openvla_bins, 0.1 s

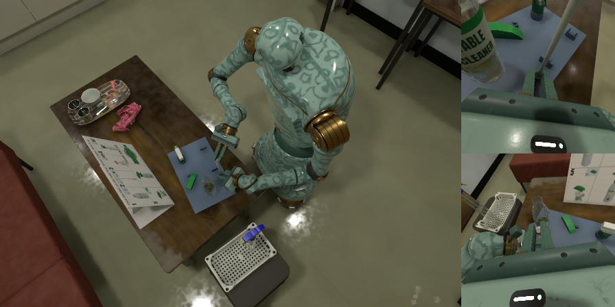R -57 23 1285, -37 91 19, -88 -41 25, 11. L -50 106 1445, -67 -13 73, 54 -76 36, 14. Base. Camera 1866, -4 -45 -89

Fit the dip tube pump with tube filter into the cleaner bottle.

128 128 127 128 128 128 0 128 128 128 128 128 128 0 128 128 128
